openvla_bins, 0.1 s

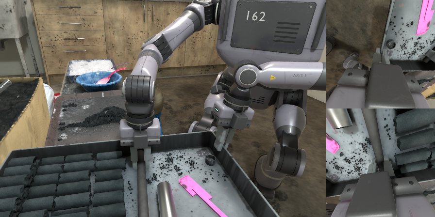R -59 143 580, -3 89 45, -99 3 -12, 21. L 162 102 613, -19 89 41, -96 -8 -28, 5. Camera 402, 3 -90 -44

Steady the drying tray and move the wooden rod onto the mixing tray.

128 128 128 128 128 128 0 128 128 128 128 128 128 0
